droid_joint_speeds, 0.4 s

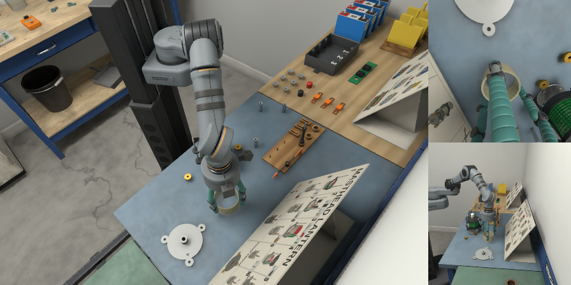R joints 19 52 53 78 -15 57 3, 356 -474 872, 0 0 -100, -100 -2 0, 78. Torso joints 775. Base. Camera 512 -845 1667, -25 57 -78, 96 25 -12

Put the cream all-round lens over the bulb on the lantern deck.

[0.09, -0.11, -0.31, -0.02, -0.12, 0.40, -0.10, 0.40, 0.000, 0.000, 0.000, 0.000]
